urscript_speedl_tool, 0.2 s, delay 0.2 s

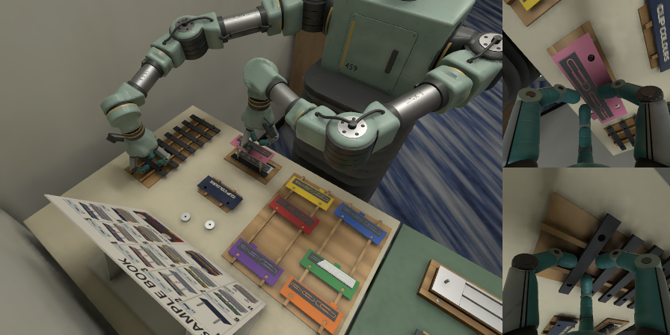R -310 702 591, 7 99 9, 62 -11 78, 29, tips 0 -23 132, 19 12 132, -19 12 132. L 19 635 615, -4 100 -4, -61 -6 -79, 24, tips 0 26 133, 13 -10 131, -14 -10 131. Base. Camera 708, 1 77 64, 100 -1 0

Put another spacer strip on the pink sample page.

speedl(in_tool([-0.001, 0.002, -0.001, 0.00, 0.00, 0.00]), a=5) # right
rq_move(242) # right
set_thumb([0.000, -0.036, -0.005]) # right
set_index([0.019, 0.013, -0.007]) # right
set_middle([-0.024, 0.013, -0.008]) # right
speedl(in_tool([-0.005, -0.001, 0.018, 0.00, 0.00, 0.00]), a=5) # left
rq_move(239) # left
set_thumb([0.000, 0.000, 0.000]) # left
set_index([0.000, 0.000, 0.000]) # left
set_middle([0.000, 0.000, 0.000]) # left
set_base([0.000, 0.000, 0.00])
